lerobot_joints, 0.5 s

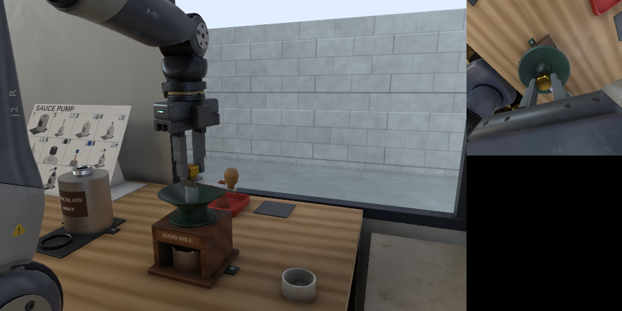R joints -6 12 90 0 78 108, 427 39 991, 0 0 -100, 98 -20 0, 28. Torso joints 397. Camera -46 -337 1157, 83 50 -23, 51 -86 -2
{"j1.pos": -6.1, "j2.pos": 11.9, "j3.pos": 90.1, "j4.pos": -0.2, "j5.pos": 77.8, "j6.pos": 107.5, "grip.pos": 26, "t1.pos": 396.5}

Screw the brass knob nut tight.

{"j1.pos": -6.3, "j2.pos": 11.6, "j3.pos": 90.5, "j4.pos": -0.1, "j5.pos": 77.4, "j6.pos": 164.1, "grip.pos": 18, "t1.pos": 396.5}
